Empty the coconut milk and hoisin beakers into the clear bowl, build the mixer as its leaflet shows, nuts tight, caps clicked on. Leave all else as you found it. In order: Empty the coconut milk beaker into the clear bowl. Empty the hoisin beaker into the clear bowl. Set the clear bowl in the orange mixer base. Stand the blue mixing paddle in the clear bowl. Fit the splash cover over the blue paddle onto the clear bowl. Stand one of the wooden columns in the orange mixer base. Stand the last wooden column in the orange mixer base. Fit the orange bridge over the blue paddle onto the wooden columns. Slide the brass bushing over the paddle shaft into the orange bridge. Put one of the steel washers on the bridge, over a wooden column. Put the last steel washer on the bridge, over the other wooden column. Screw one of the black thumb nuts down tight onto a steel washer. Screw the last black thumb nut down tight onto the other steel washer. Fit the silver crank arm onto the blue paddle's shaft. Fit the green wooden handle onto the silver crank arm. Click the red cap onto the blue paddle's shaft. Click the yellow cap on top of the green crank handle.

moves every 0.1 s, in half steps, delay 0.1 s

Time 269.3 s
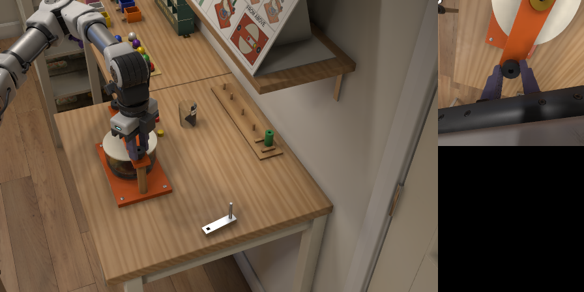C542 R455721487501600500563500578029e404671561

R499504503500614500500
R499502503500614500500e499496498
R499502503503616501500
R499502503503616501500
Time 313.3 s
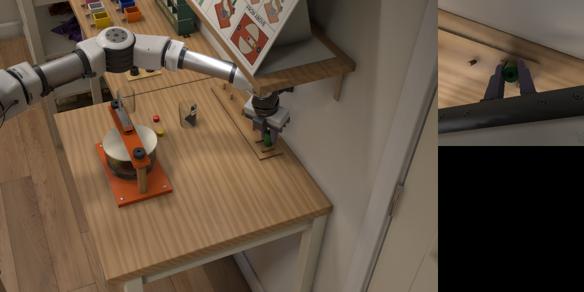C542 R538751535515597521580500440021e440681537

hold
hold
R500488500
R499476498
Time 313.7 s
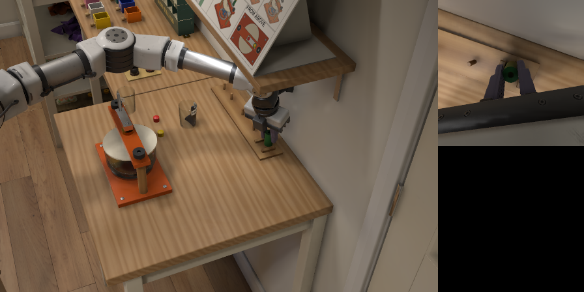C542 R538751535515597521580500440021e440681537

R488470495500498500500
R473474491500494500500e481490520
R447478483498490501500
R423484475496486502500
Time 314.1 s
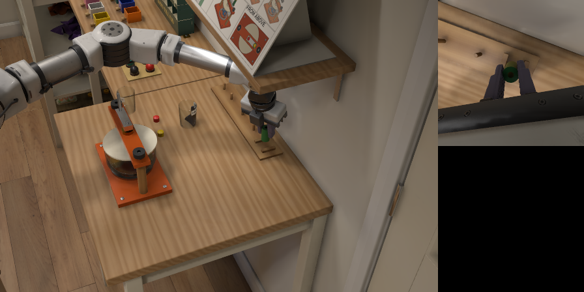C542 R534745533515596522582500443021e438679539

R408482467496482502500
R400480464496482502500
R399474462496482502500
R400470464496484502500
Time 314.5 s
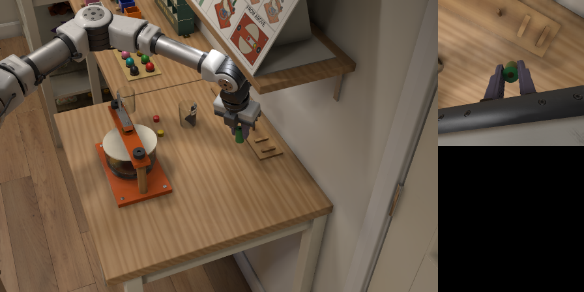C542 R514741527513597521588499453021e426674549

R404462462496484502500
R404458462496486502500
R408452463496488502500
R409448464498488501500e447472519
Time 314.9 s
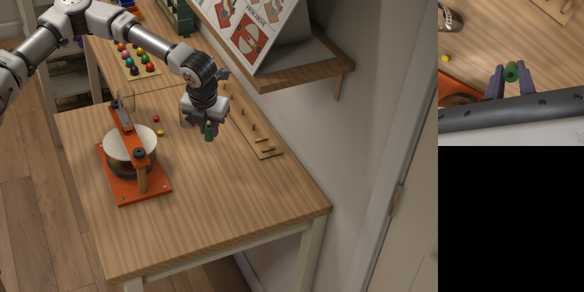C542 R494733520511597521593498463021e414668556

R410444471498488501500
R409442478498488501500
R409440487496488502500
R410440497496488502500
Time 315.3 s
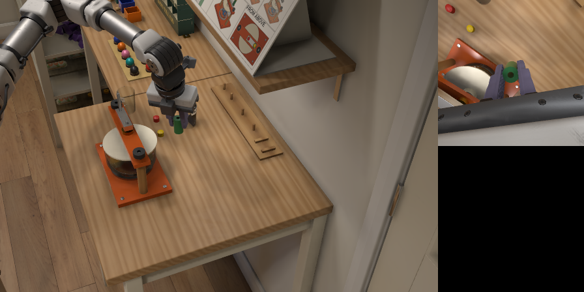C542 R475721514509597520596497471021e402661560

R410438511496486502500
R412438521496486502500
R417440531498486501500
R425444537498486501500
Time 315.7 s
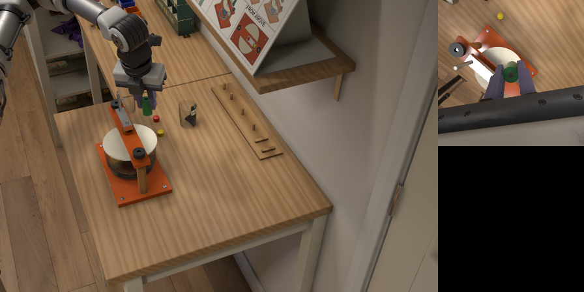C542 R456708517508598519598496480021e384655563

R440454536498488501500
R452464530498490501500
R471480519498494501500
R485494510
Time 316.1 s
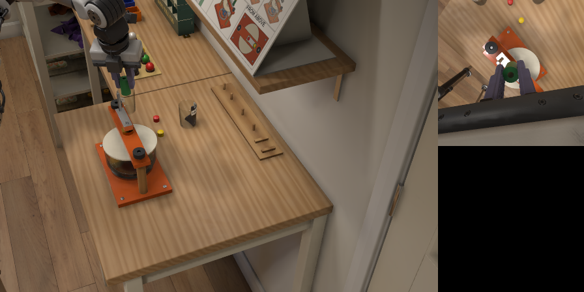C542 R444699524506598519599496488021e367653563

R494502505
R499502503500498500500
hold
hold
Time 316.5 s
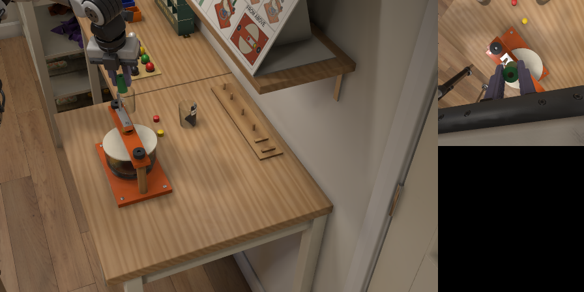C542 R443699525506598518599496489021e365653563

R491502504
R482504509
R481506511502500499500
R485506510
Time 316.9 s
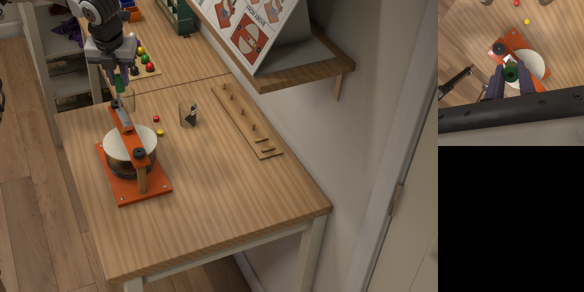C542 R441699527506598519599496489021e362654563

R489508505
R496508502
R500510500
R501512497
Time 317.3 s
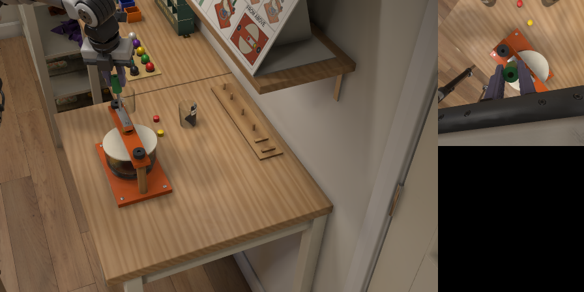C542 R439701528506598519599496489021e359656563

R499512498499500498500
R500508500
R500504500
hold
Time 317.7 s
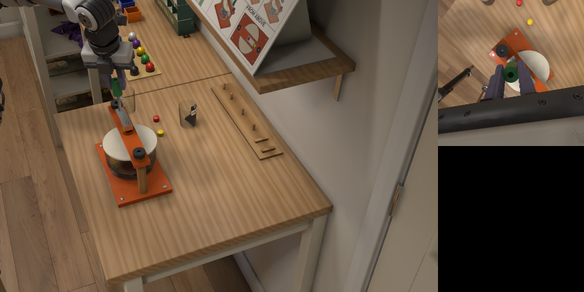C542 R439703527507598519599495489021e359657563

hold
hold
R500514500
R502530499
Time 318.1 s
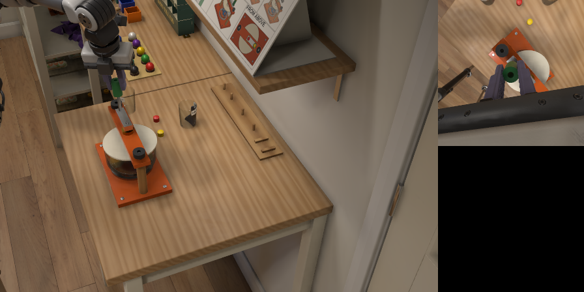C542 R439703527507598519599495489021e359657563

R503544496
R503550496
R501542497
R501526497
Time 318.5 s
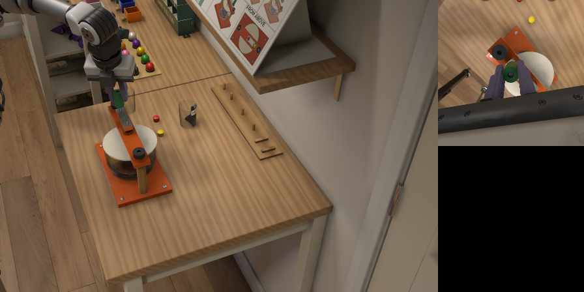C542 R440713527507598519599495489021e360660564

hold
R500502500
hold
hold
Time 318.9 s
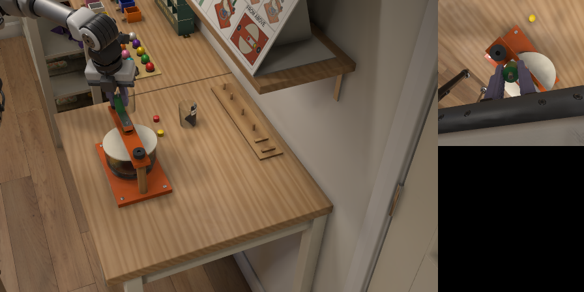C542 R440715526507598519599495489021e360662565

R500500500500500500518
hold
hold
hold
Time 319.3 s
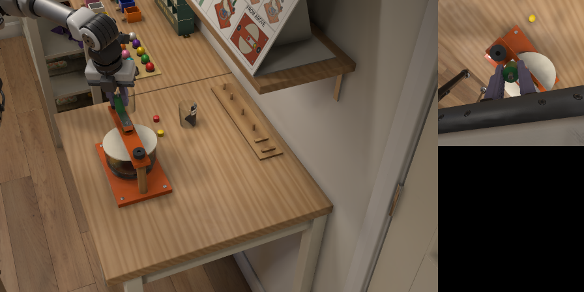C542 R440715526507598519599495489021e360662565

hold
hold
hold
hold
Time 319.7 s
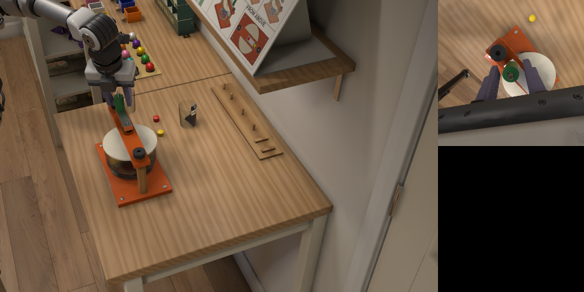C542 R440715526507598519599495489039e360662565

hold
hold
R500488500
R500474500
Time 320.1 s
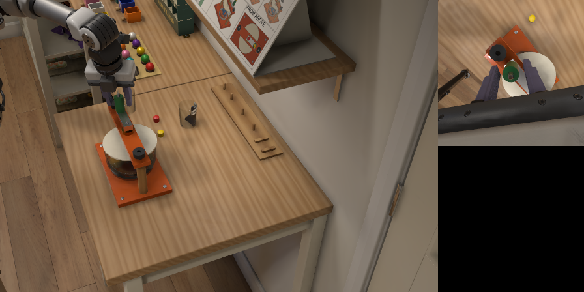C542 R440715526507598519599495489039e360662565

R501458502500498500500
R501452506500494500500
R505466520498482501500
R510492538496468502492
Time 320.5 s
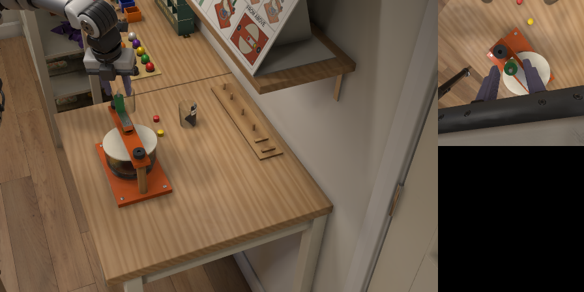C542 R440706528506598519600495493039e360658564

R518522560492450502500
R524542573491436500500
R526564572490428498500
R528582562490428498500
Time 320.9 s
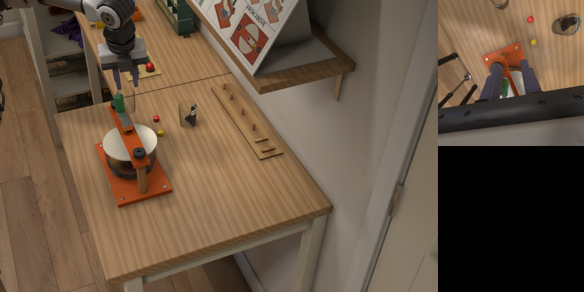C542 R444712540499599514595497531031e361658564

R530592552491430495500
R530596548493432495500e520556513
R532596547495434494500
R532594547495436494500
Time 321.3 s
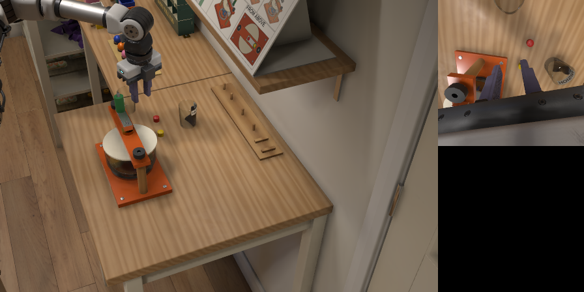C542 R451731551496600506568499574031e364667566

R529582541495442494500
R523566533496452493500
R518546523499466494500
R512528514500480496500
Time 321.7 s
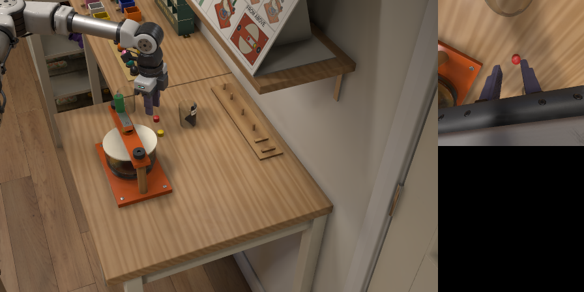C542 R456747559498600501534500594031e368677568

R505512506
R502504504500498500500
hold
hold
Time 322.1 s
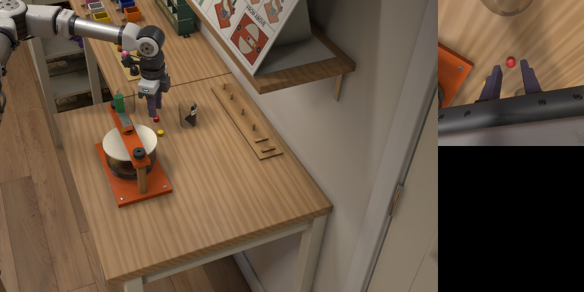C542 R457749560499600500528500596031e368680568

R499506498
R499514498
R502524499
R502530499
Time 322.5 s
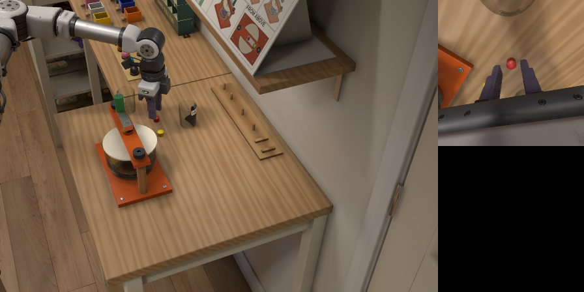C542 R457751560499600501529500596031e368680568

R502526499
R500518500500500500468
hold
R500504500
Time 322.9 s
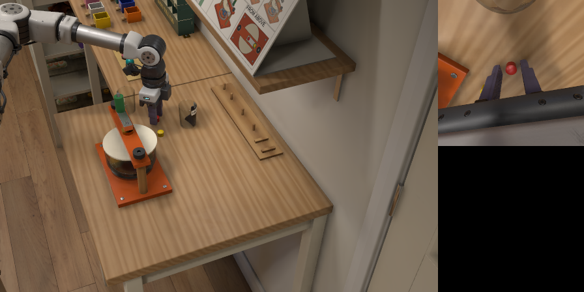C542 R458756560499600500529500596031e369683568

hold
hold
hold
hold
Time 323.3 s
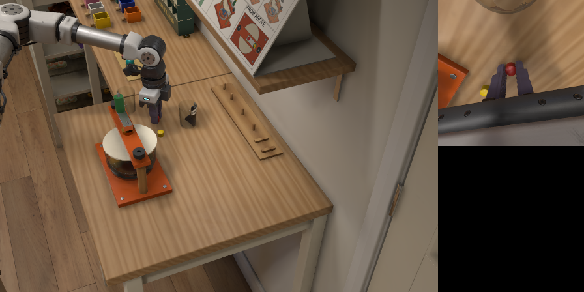C542 R458756560499600500529500596017e369683568

hold
hold
R500488500
R500476496
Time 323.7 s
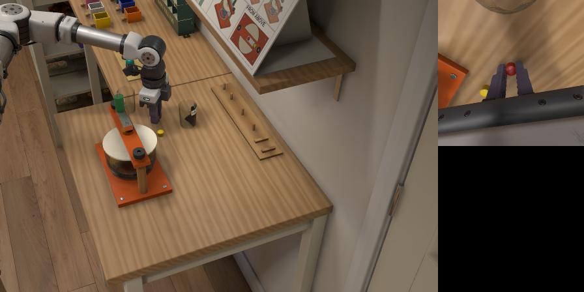C542 R458756560499600500529500596017e369683568

R502456481
R505442464
R508430447500500500500
R504424436
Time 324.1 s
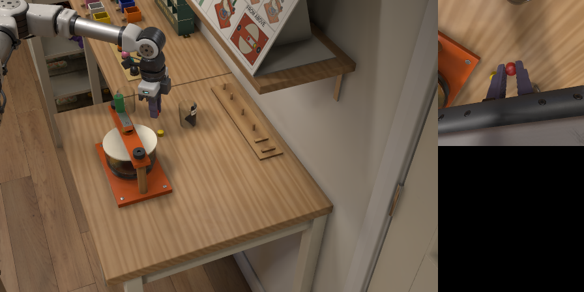C542 R458746555500600501529499596017e369679568

R497424430e505464497
R492426428e507468496
R486430427
R482434422
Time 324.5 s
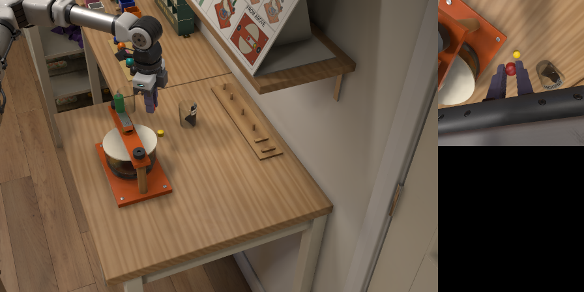C542 R457730540500600501528499596017e371671567

R475438421
R470442421
R465448424
R461458425
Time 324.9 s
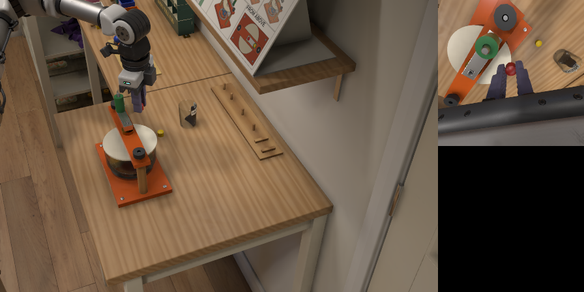C542 R451717524500600501528499596017e372663566

R464472435
R471486450499500503500
R481498469
R489504483
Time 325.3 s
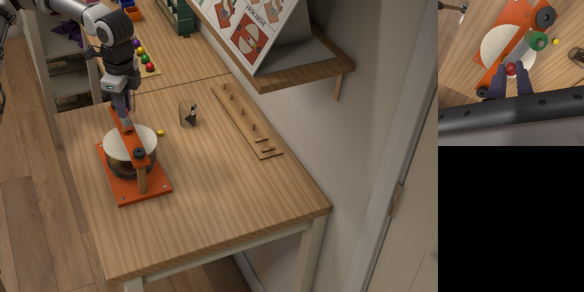C542 R444712512499600501528499596017e372657564

R496504493
hold
hold
hold
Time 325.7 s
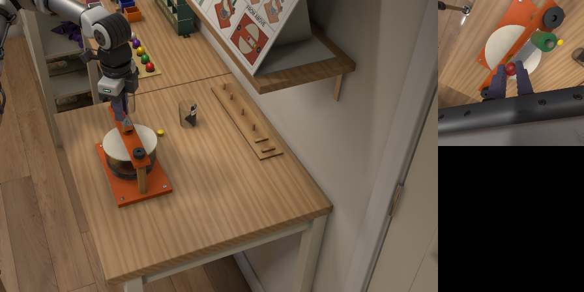C542 R443712511499600501528499596017e372657564

R504502500
R510506502499500498500
R512506501
R512506501499500498500
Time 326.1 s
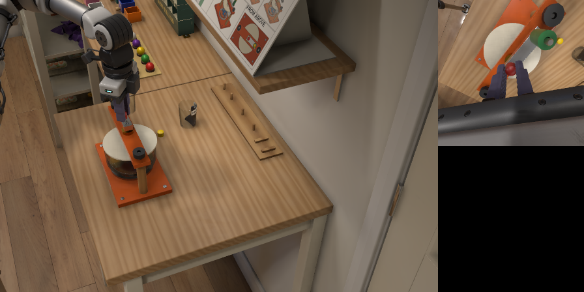C542 R444713511499600501528500596017e373657564

R507508501
R503510501
R500512500
R500514500
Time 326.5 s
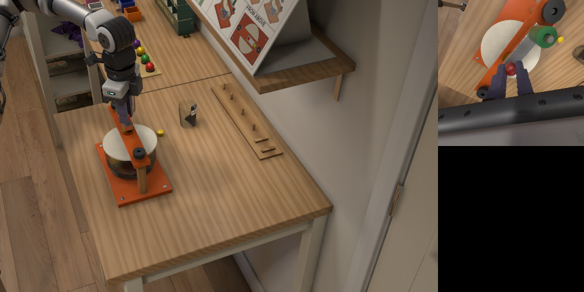C542 R446715511500600500528500596017e373658565

R500514500
R500514500
R500512500
R500514500
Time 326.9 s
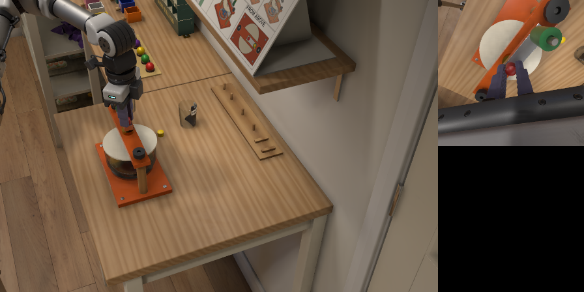C542 R446717511500600500528500596017e374659565

hold
hold
R498506501
R498500501
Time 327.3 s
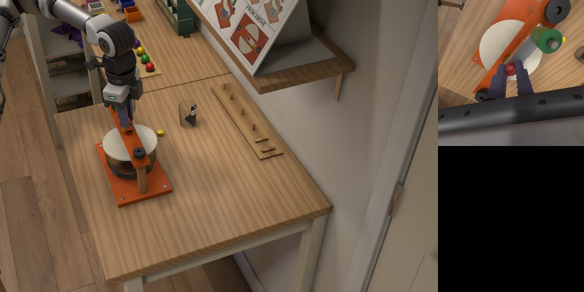C542 R446717511500600500528500596017e374659565

R500496500
R500490500
hold
hold
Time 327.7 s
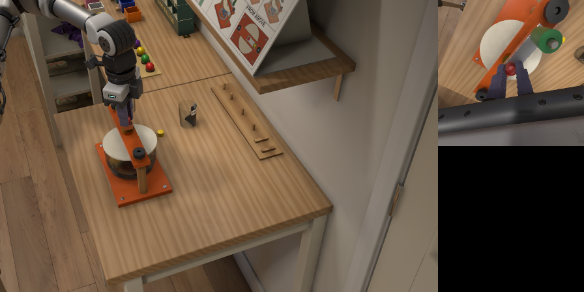C542 R446716511500600500528500596017e374659565

hold
hold
hold
hold
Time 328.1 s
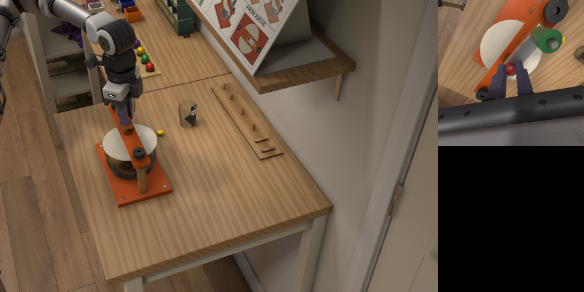C542 R446716511500600500528500596017e374659565

hold
hold
hold
R500504500
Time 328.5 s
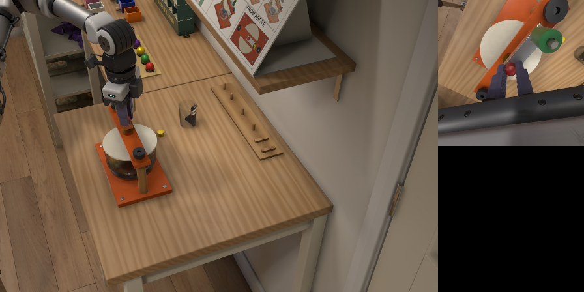C542 R446716511500600500528500596017e374659565

R500508500
hold
hold
hold
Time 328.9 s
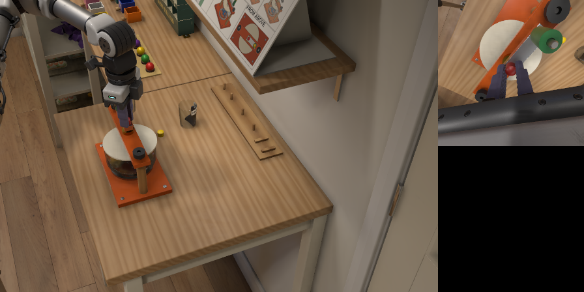C542 R446717511500600500528500596017e374659565

R500500500500500500515
hold
hold
hold
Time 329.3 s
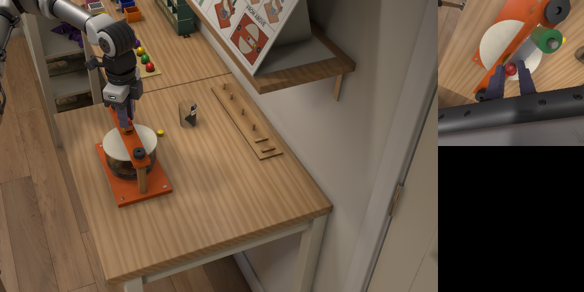C542 R446717511500600500528500596029e374659565

hold
hold
hold
hold
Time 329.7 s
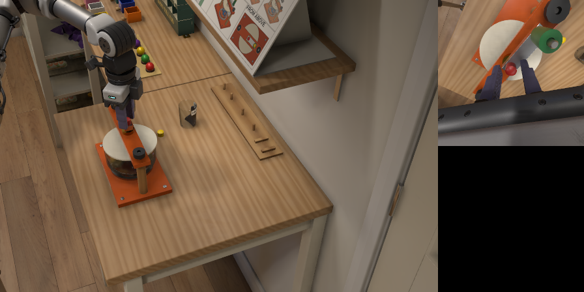C542 R446717511500600500528500596032e374659565

R500486500
R502472504500498500500
R512464514498488501500
R525466528498478501500
